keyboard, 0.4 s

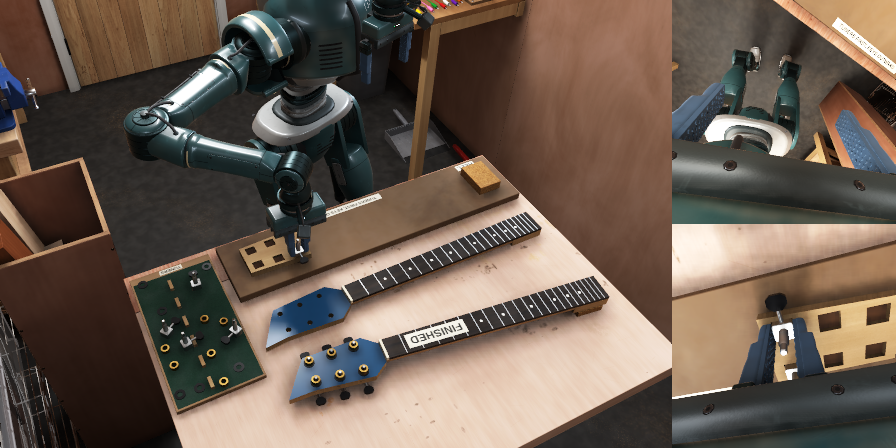R -77 1028 926, 0 100 0, -90 0 -44, 19. L 107 791 1237, 0 100 0, -71 0 -71, 110. Base. Camera 2036, 0 72 70, 100 0 0

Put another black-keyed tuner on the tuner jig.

R> r1 z15
